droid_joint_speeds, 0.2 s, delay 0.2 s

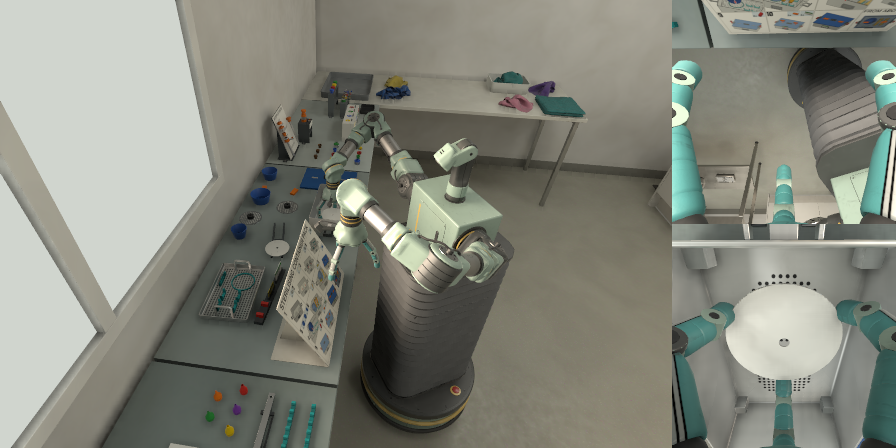R joints 14 108 -33 128 -108 76 -111, 278 -468 74, 0 0 -100, 50 -87 0, 96, tips 0 -54 147, 50 28 147, -49 28 147. L joints 122 25 -89 94 -105 127 -63, 443 91 343, 0 0 -100, 0 -100 0, 142, tips 0 82 147, 71 -41 147, -71 -41 147. Torso joints 325. Base. Camera 793 842 1143, -29 -72 -63, -93 36 2

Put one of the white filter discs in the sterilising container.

[-0.08, -0.11, -0.04, -0.03, -0.14, -0.05, 0.08, 0.43, 0.000, 0.000, 0.000, 0.000, 0.000, 0.000, 0.000, 0.000, 0.000, 0.00, 0.00, 0.00, 0.00, 0.00, 0.00, 0.00, 0.00, 0.000, 0.000, 0.000, 0.000, 0.000, 0.000, 0.000, 0.000, 0.000, 0.000, 0.000, 0.000, 0.00]
